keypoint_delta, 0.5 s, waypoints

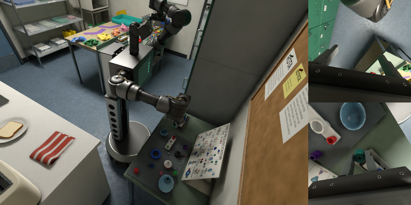R 256 973 761, 0 100 0, -49 0 87, 29. L 68 445 1335, 0 99 16, -97 -4 24, 110. Base. Camera 1807, 6 69 72, 100 -9 0

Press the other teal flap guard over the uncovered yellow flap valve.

R559511558486500526515500476 L500500500 B500500500
